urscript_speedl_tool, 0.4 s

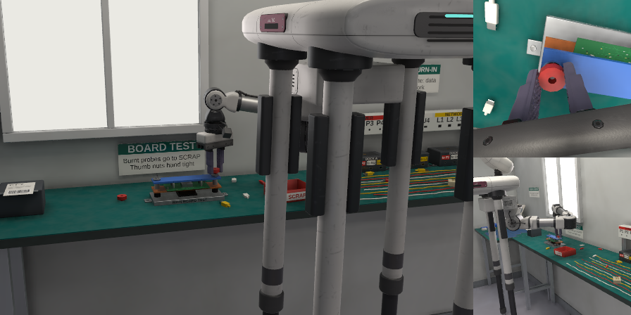R -65 431 1625, 0 100 1, -76 1 -65, 27. Base. Camera 520, 0 23 97, 100 -1 0

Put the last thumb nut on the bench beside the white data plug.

speedl(in_tool([0.001, 0.000, -0.003, 0.00, 0.00, -1.59]), a=5)
rq_move(255)
set_base([0.000, 0.000, 0.000])
